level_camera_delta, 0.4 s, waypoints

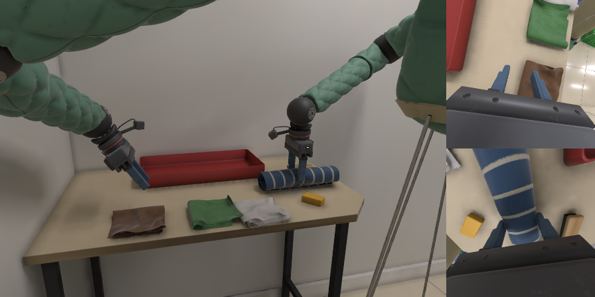R 242 367 974, 0 100 4, -22 -4 98, 63. L -220 327 807, 53 84 12, 21 0 -98, 44. Base. Camera 417, 0 28 96, 100 0 0

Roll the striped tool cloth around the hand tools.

R489499500500500500496 L500500500 B500500500
